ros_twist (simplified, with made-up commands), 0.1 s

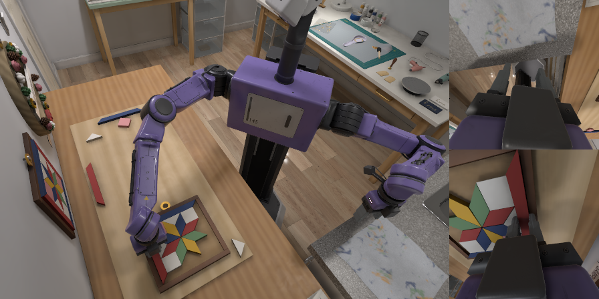R 647 -211 41, 0 0 -100, 78 -62 0, 22. L 330 390 187, 0 0 -100, 53 -85 0, 55. Base. Camera 863 53 934, -61 -18 -77, -36 93 7

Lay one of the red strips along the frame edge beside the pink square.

right_twist: {linear: {x: 0.000, y: 0.000, z: 0.000}, angular: {x: 0.00, y: 0.00, z: 0.00}}
right_gripper: {position: 0.037}
left_twist: {linear: {x: 0.000, y: 0.000, z: 0.000}, angular: {x: 0.00, y: 0.00, z: 0.00}}
left_gripper: {position: 0.055}
cmd_vel: {linear: {x: 0.000, y: 0.000}, angular: {z: 0.00}}
